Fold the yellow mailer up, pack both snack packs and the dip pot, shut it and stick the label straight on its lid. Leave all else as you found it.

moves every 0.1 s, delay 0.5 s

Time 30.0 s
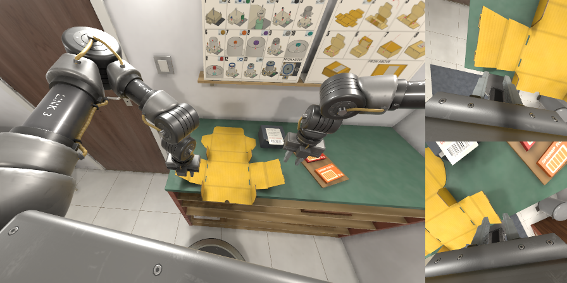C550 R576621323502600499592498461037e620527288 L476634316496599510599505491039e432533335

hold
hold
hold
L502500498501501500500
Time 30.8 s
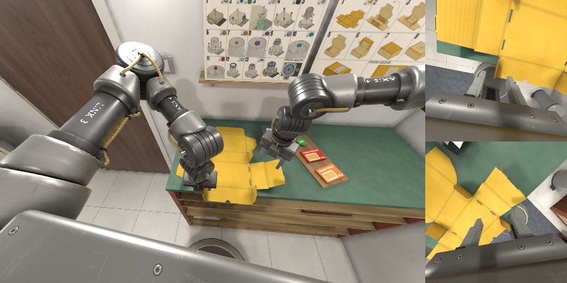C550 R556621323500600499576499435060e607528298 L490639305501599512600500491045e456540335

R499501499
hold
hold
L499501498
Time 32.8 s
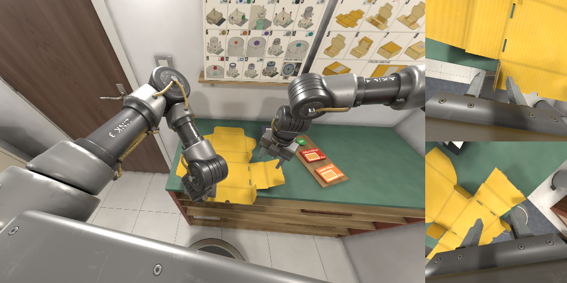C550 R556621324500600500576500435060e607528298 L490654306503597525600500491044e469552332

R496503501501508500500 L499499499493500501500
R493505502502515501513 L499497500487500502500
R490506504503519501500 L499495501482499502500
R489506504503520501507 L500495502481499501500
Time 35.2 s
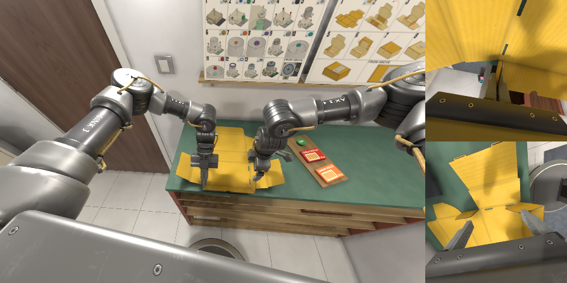C550 R545636327502599513490513401104e596539305 L491647313495580440600500491002e443555338

L500501499500500501532
hold
hold
L500498502501500500500
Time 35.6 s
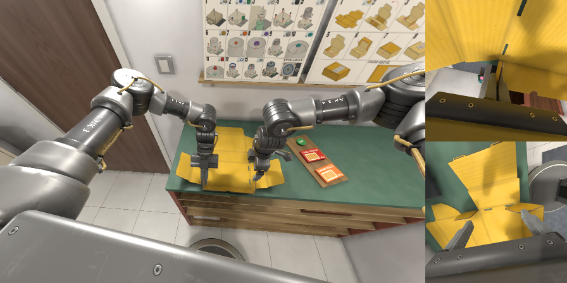C550 R545637327502599512490512401104e596539305 L491647313495580440600500491006e443555338

L501483515506500499500
L503469532513500499500
L505468547517500498500e506459497
L505479556518500499500
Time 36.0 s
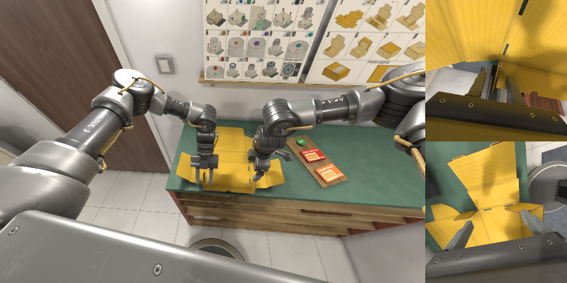C550 R545637327502599511490512401104e596540306 L491648313494580440600500491042e443555338

L506490561518500499500
R501508500 L506498563518500499500
L506507561517500499500
L505517556516500499500
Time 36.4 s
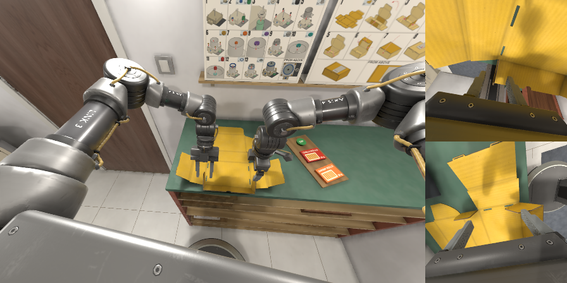C550 R545637327502599511490511401104e596539306 L492640321495586449600500491045e442549338

L503531538510500499500
L502542521
L500543508
L500533503
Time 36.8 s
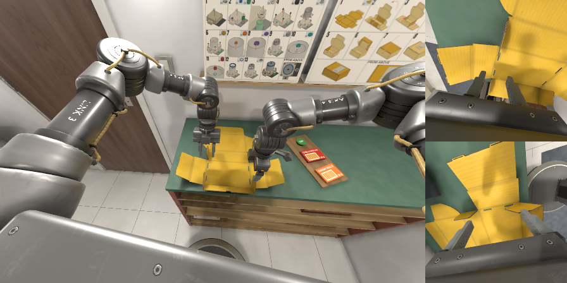C550 R545637327502599511490512401104e596539306 L494636345497596471600500491045e445538337

L500519500e510524499
hold
L499503499501500500500
L499502498500500500460
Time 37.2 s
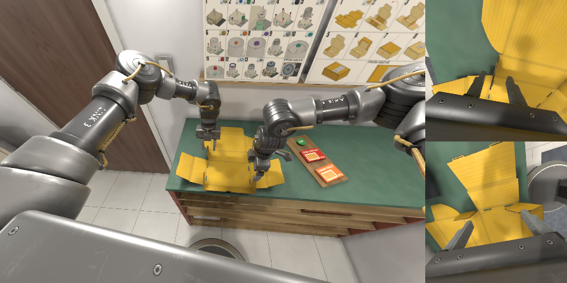C550 R545637327502599511490512401104e596539306 L496647359499598482600500491045e451544337

L500501498500500500460
L500501499500500500460
L499501499500500500473
hold
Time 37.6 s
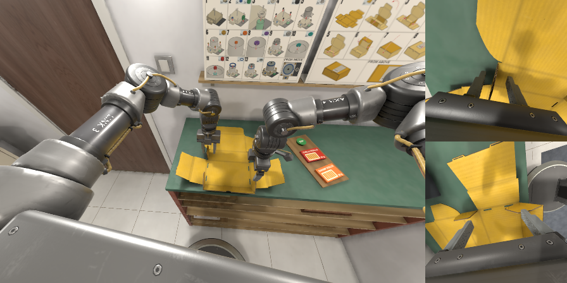C550 R545636327502599511490511401104e596539306 L496653360499598482600500491045e453552337

hold
L500501498501500500500
L500499497507500500500
L500497496514500499500
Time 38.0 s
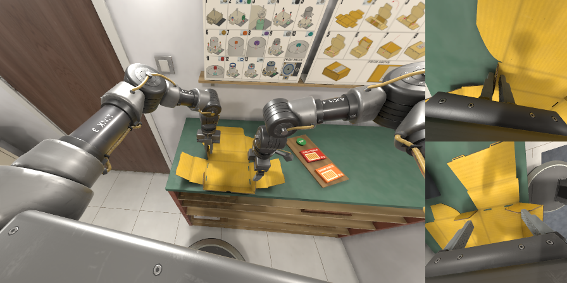C550 R545636327502599511490512401104e596539306 L496653360499598483600500491006e453552337

L500496495518500499500
L500495495518500498500
L500495495518500498500
L501496495519501498500
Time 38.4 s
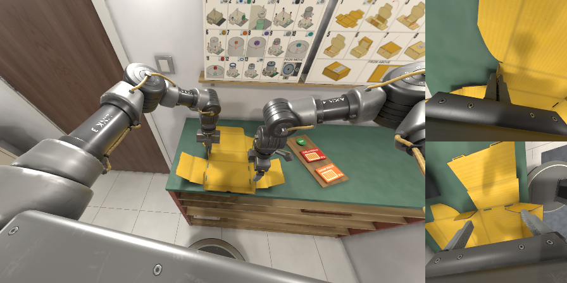C550 R545636327502599511490511401104e596539305 L495653360499599484600500491002e452552337

L501496494519501498500
L501496494519501498500
L500496493519500498500
L500497493519500498500
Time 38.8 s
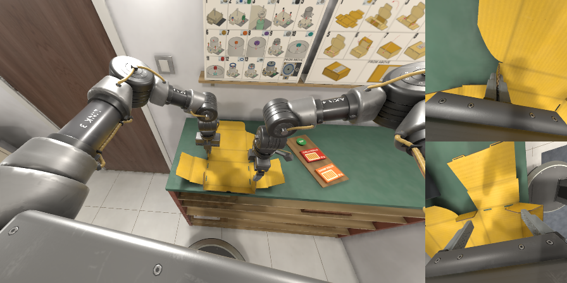C550 R546636327502599511490512401104e596539306 L495651358500600508600500491002e446548338

L500497492520501498500e517503498
L500498492519501498500
L500498492519501498500
L501498492518500499500
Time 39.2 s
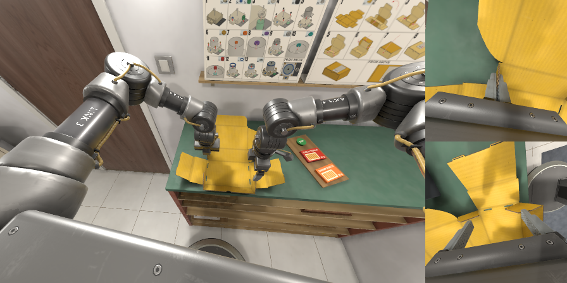C550 R546636327502599511490512401104e596539306 L495649357503595532600500491002e444546338

R501510500499500500500 L501499494513501499500
R501512501495500501500 L502500496
R501513501493500501500
R500513501493500501500
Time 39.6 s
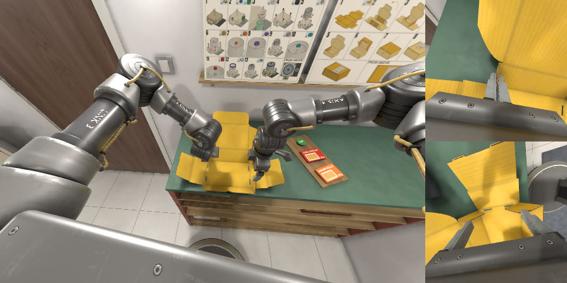C550 R546637327502599512490512401104e596540306 L495648354505583555600500491002e451546337

hold
hold
hold
R501511499500500501500
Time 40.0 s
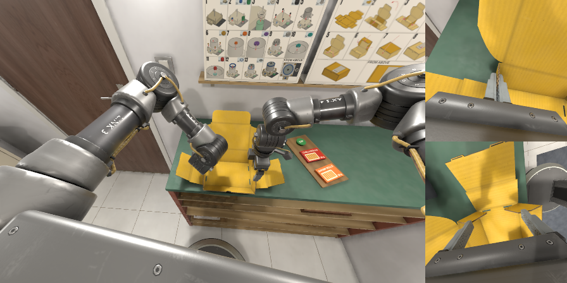C550 R546638327501600505490505401105e596540306 L495647353506574567600500491002e461550335

hold
hold
L501501498500500500540
L501501498500500500540
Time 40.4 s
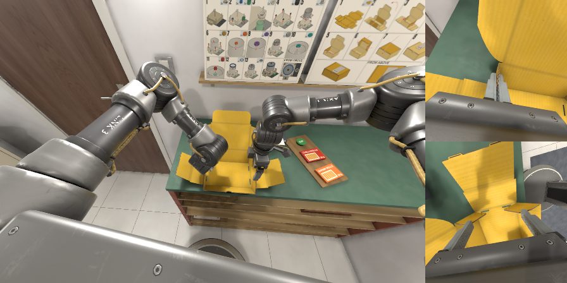C550 R546638328501600500490500400104e596541306 L495647353507574567600500491002e462550335

L501501498500500500540
L501501499500500500535
hold
hold
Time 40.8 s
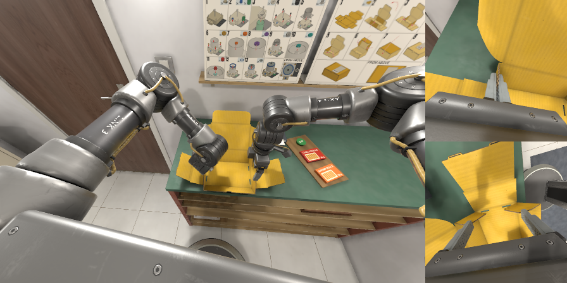C550 R546638328500600500490500400104e596541306 L495647353507574567600500491002e462550335

hold
hold
L499492491e503491499
L499476475e524468490
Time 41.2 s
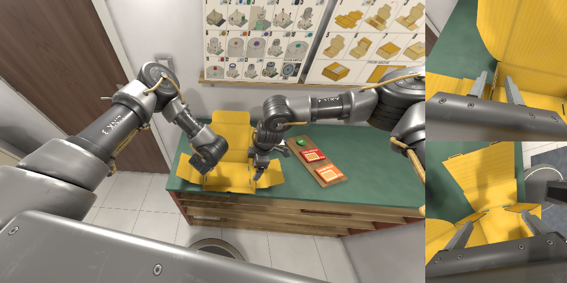C550 R546638328500600501490501400105e596541306 L495647353507574567600499490043e462550335

L489465469496500501488e514451490
R501511497499500500500 L471463473489500502500e470447499
R501511498499500500479 L456468482483499502478
L448472486480500501500
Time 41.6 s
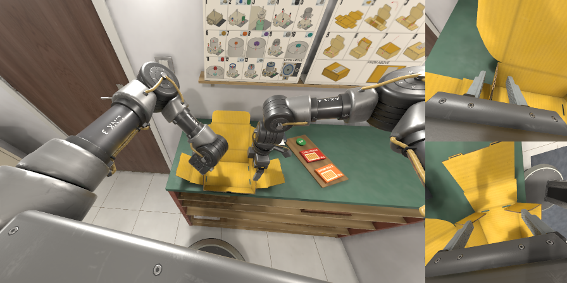C550 R546638328500600501490501400105e596541306 L495647352507574567600499491045e462550335

R497512499500500500460 L446480489480500501500
R499513498500500500472 L444490492480500501500e382501496
R501513497499500500467 L443500494480500502500e386515489
R502512497 L440506497480500502500e399521481
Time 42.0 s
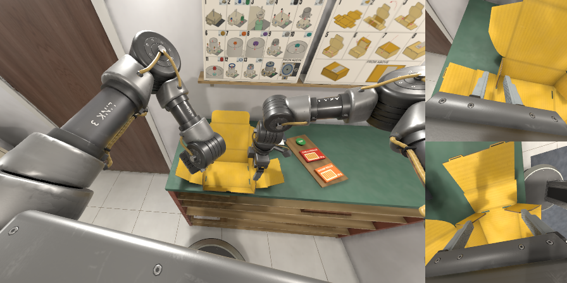C550 R545638328500600500490500400105e595541307 L487634343505580560600500491027e465534332

R500512498499500500475 L451507498484500501500e430514480
R500513498 L474505498
R501513498500500501476
R502514497
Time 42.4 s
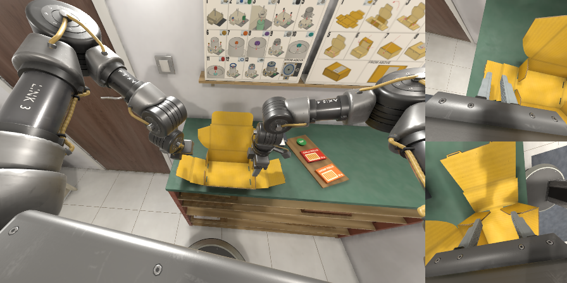C550 R546640328501600501490501401058e596542306 L467627339504593538600500491020e427523333

R502512498
hold
hold
L500501500499500500500
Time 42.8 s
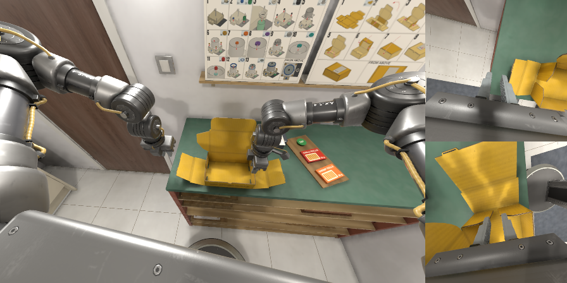C550 R546642328501600500490500401019e596544306 L451629339503598521600499491020e398528326

L501501500
hold
hold
hold
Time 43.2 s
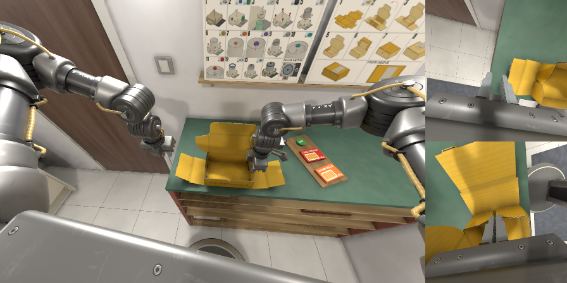C550 R546644328500600500489500401003e596546307 L451629339503598521600499491020e397528326

hold
L501502501
L502502502
hold
hold
